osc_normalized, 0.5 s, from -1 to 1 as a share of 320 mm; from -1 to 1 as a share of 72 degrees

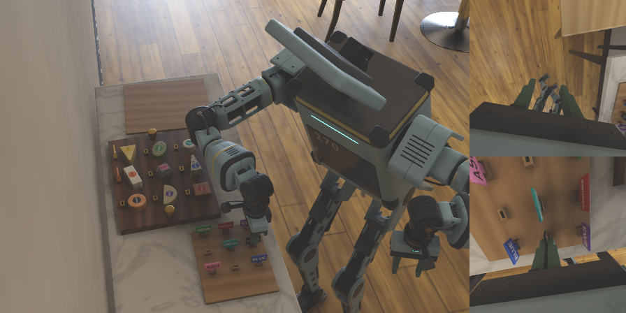R 455 -24 48, 1 -1 -100, -52 -85 0, 3. L 328 392 182, 0 0 -100, 59 -80 0, 48. Base. Camera 1306 750 1441, -52 -52 -68, -72 70 1

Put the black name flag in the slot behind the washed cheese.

[0.040, -0.080, 0.202, 0.001, -0.001, -0.084, 1.00, 0.000, 0.000, 0.000, 0.000, 0.000, 0.000, 0.13, 0.000, 0.000, 0.000]
